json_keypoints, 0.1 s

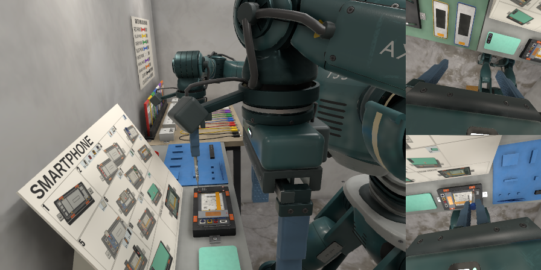R 394 -79 970, -1 1 -100, 11 -99 -1, 13. L 301 315 1051, 0 0 -100, 0 -100 0, 110. Base. Camera 368 562 1248, 1 -94 -35, -100 1 -5
{"right": {"points": [394.8, -79.6, 1090.3, 392.3, -62.6, 970.4, 396.0, -95.2, 970.2]}, "left": {"points": [300.7, 315.2, 1170.8, 300.6, 250.2, 1050.8, 300.6, 380.2, 1050.8]}, "base": [0.0, 0.0, 0.000]}

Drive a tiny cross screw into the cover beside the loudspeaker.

{"right": {"points": [392.5, -79.7, 1090.3, 390.8, -69.0, 970.3, 393.0, -89.1, 970.2]}, "left": {"points": [300.6, 315.2, 1171.0, 300.5, 250.2, 1051.0, 300.6, 380.2, 1051.0]}, "base": [-0.1, 0.0, 0.000]}
